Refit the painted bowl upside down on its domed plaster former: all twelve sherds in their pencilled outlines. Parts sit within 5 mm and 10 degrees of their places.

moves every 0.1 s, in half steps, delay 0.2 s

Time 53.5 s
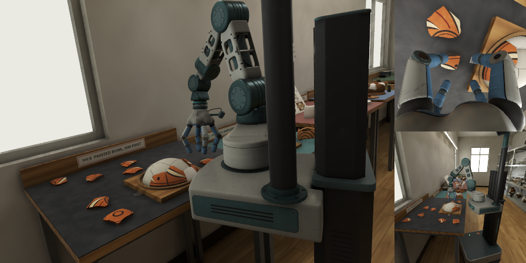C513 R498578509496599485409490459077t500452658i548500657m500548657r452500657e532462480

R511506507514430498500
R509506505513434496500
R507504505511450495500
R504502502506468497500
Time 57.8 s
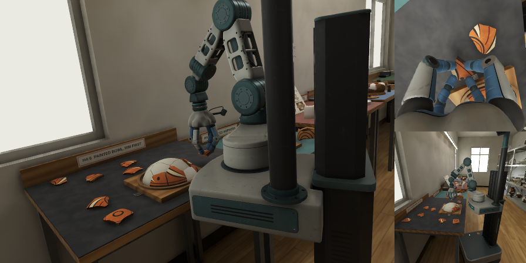C513 R501578511504600498448500414037t500475656i525500655m500530656r476500655e532461476

R457458456516542486500
R439446440522558483500e486494466
R426444430529566481500
R425448426533570482500
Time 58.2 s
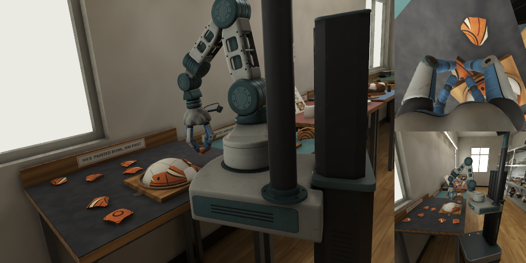C513 R492570502513599506426514434037t500475655i525500655m500530656r476500655e530459469

R421458425538570487500
R421468425540568489500
R423476424543568491500
R421486423547566494500
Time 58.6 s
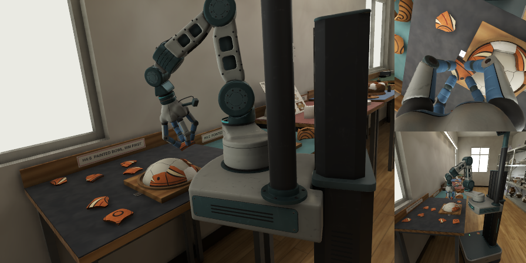C513 R476560487530593521407533485037t500475655i525500655m500530656r476500655e515460465

R423498424549564496500
R423508426551560498500
R423518426554558501500
R425528426558554503500
